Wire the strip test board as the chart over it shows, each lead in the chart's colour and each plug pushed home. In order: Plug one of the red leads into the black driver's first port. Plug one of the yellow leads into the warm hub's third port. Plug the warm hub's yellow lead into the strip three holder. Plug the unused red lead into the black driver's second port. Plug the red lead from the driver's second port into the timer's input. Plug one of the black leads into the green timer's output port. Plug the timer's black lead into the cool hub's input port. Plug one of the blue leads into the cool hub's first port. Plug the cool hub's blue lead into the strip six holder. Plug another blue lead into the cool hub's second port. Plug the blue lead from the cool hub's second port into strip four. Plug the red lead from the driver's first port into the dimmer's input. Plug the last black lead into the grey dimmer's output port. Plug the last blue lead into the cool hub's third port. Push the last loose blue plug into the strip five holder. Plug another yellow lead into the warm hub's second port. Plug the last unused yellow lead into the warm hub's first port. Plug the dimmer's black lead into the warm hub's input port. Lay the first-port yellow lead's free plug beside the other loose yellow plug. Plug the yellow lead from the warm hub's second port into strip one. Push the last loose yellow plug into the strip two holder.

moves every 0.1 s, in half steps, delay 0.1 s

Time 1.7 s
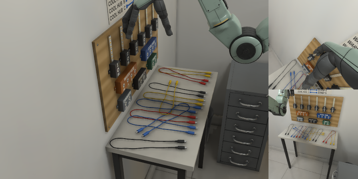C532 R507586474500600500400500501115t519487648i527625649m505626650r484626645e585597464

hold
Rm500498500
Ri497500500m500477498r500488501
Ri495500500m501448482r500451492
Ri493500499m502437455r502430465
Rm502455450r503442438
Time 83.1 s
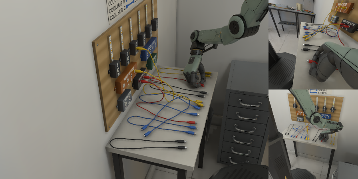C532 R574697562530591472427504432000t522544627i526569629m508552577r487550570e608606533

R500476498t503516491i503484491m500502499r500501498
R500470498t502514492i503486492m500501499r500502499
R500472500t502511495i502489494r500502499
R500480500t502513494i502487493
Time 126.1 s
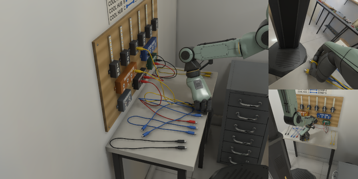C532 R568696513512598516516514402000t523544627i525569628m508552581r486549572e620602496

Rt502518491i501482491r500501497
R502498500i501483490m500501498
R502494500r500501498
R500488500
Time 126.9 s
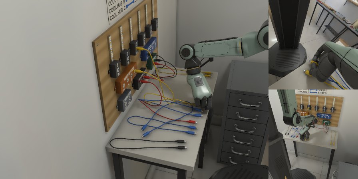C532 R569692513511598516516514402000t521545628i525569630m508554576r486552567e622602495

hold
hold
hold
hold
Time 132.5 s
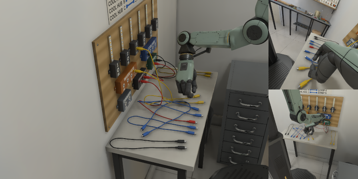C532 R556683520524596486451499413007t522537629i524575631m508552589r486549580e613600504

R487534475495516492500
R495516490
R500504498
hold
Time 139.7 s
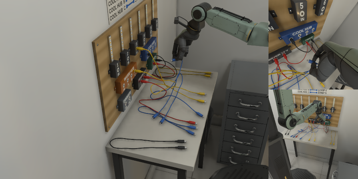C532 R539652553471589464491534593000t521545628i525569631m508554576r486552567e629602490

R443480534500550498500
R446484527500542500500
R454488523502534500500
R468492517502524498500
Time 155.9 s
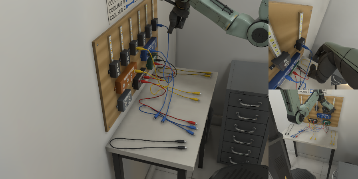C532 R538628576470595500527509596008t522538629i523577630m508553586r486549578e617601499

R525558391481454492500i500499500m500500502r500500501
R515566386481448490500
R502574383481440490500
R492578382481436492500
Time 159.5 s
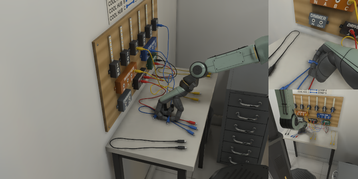C532 R526697493494591459406508532000t523543626i525569628m508552586r486549576e632602491

Rt500506498i501493498m500501501r500500501
Rt501514493i503485493m500500498r500501498
Rt502518491i504482490r500500497
Rm500500496r500500497
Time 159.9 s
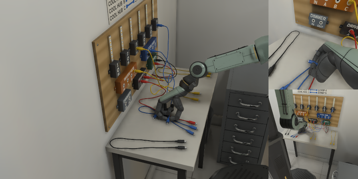C532 R526697493494591459406508532000t523543627i525568629m508553586r486549576e631602491

Rt502519490i504483490m500500496r500501497
Ri504482490m500500496r500501497
Rm500500496r500501497
hold
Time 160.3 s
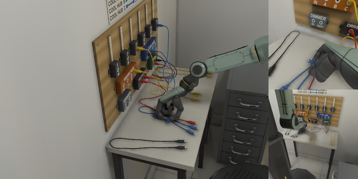C532 R526696493494591459406508532000t523544627i525568630m508552580r486550572e632602491

R500496500t502520490i504481489m500501497r500501497
R500488500
R500476498t502518490i504483489m500501498r500501498
R500470498t501514493i503486492m500501498r500501498
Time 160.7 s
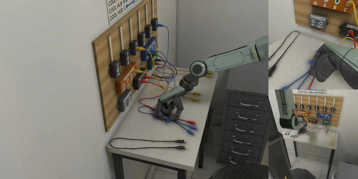C532 R525695493494591460406508532000t523544628i525567631m508553576r486551569e632602491

R500472500t500510495i502490494m500501498r500501498
R500480500t500509496i502491495
R500490500m500500501
R500498500r500500501
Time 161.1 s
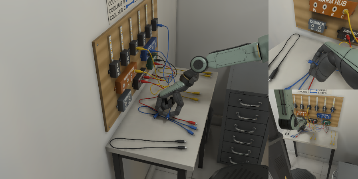C532 R526689493494591460406508533000t523544628i525568631m508554574r486552566e635601490

hold
Rt501510494i502490494
R500498500t501511494
R506486501500500498500i502489494
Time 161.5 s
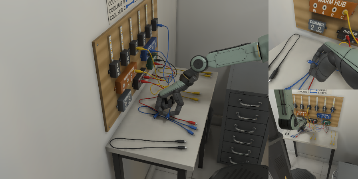C532 R526689493494591459406508532000t523544629i525567631m508554575r486552567e635601490

R515474505499500494500i501489494
R523460512499506486500
R530450523496514480500t501512493i501488493
R534446543493526475500t502514492i503487492
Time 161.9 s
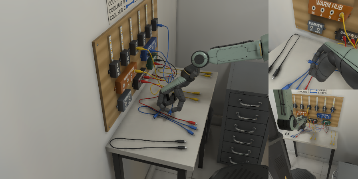C532 R529684494498591459407513534000t523544628i525567631m508554576r486552567e638601489

R532444559493540471500t502516491i503485491
R528440576493552473500t502518490i503483490
R527440588496562476500t502520488i502481487
R526442596500570482500
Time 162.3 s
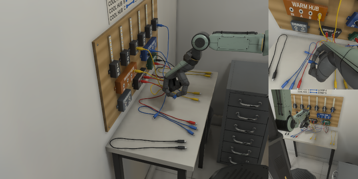C532 R536671506502589454425532558000t523544628i527567631m508554576r486552567e640601487

R522440602505574485500t503521488i503480488
R520442604505576491500
R517444607508578495500
R509446608508576499500
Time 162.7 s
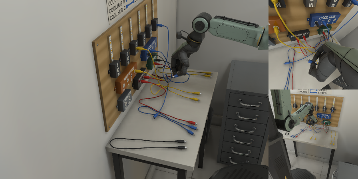C532 R541658528485589457470537588000t523544629i525567631m508554576r486552567e638601486

R498448605508572501500
R486456602506564503500
R473462597507554505500
R457468591506538503500
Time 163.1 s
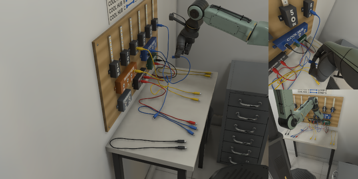C532 R540647551465590475519533592000t523544629i525567631m508554576r486552567e629602490

R444474582506524501500
R448484563506512501500
R458490542504504502500
R470498523t502521488i504480487
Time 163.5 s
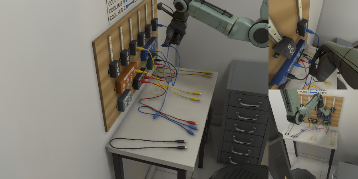C532 R529641569459590486537531588000t523544629i525567631m508554576r486552567e615601501

R481506512
R491516507
R499524506
R503524506t502518490i504483489
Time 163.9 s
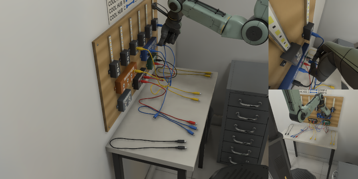C532 R525643573458590487537530588000t523544629i525567631m508554576r486552567e610600504

R502520504t501514493i502486492m500500498r500500498
R502512502t501510495i502489494m500500499r500500499
R502504500
Rm500500501r500500501
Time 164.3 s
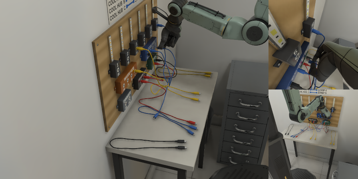C532 R525647574458590487537530588000t523544629i524567631m508554574r486552566e611600503

hold
hold
R494500503
R490500505500502502500
R490500503
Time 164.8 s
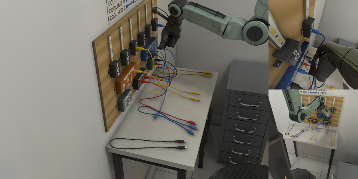C532 R525647574458590487537530588000t523544629i524567631m508554575r486552567e611600504

R492500503500500502500
R490500505
R486500505
R484498506
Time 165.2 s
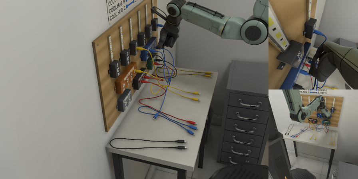C532 R523647575457589488537530588000t523544629i524567631m508554575r486552567e609600504

R484496506
R486498503t501512494i502488493
R486498503t502514493i503486492
R484498506t502516492i503484491
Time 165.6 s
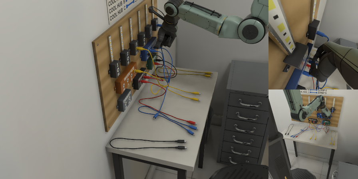C532 R520647576457589488538530588000t522544629i524567632m508554575r486552567e607599506

R482498506t503518490i504482489
R480498506t504520489i503480487
R480498506t505521487i503478485
R480498506
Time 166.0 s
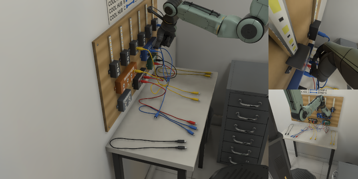C532 R519647577457589487538530587000t520545629i524568632m508554575r486552567e606599506

hold
R486498503
hold
hold
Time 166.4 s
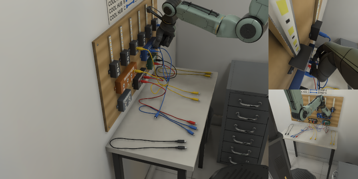C532 R519647577457589488538530587000t520545629i525568632m508554575r486552567e605599507

R490498503t505519489i504481487m500499502r500499501
R494498501t503509495i501491493m500499506r500498505
Rt503497499i500503497m500498509r500497509
R496498500t502493501i499507499m500500507r500500508
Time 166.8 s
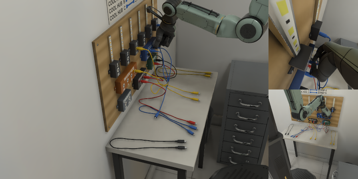C532 R518647577457589488538530588000t520545628i524568632m508553578r486551569e605599507

Rt502492501i499507500m500500504r500499507
R502500498i499506501m500500503
R517498484500498500500t500498500i499504500m500500503
R531496467498496500500m499500504
